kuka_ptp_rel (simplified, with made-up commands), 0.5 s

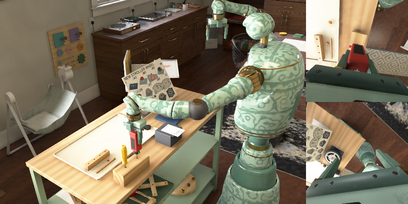R joints 141 54 -108 100 -110 133 -135, 408 -300 449, 0 0 -100, -74 -67 0, 110. L joints 72 68 -62 61 117 -113 -71, 462 597 182, -1 0 -100, -99 15 1, 42. Torso joints 387. Base. Camera -261 1604 1050, 46 -75 -47, -86 -51 -3

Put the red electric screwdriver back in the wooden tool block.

R: PTP_REL {A1 -0.10, A2 -0.31, A3 0.04, A4 -0.23, A5 0.05, A6 -0.03, A7 0.07}
L: PTP_REL {A1 -1.49, A2 -0.56, A3 0.09, A4 -1.05, A5 -1.14, A6 2.24, A7 -1.69}
L: GRIP(31.6)
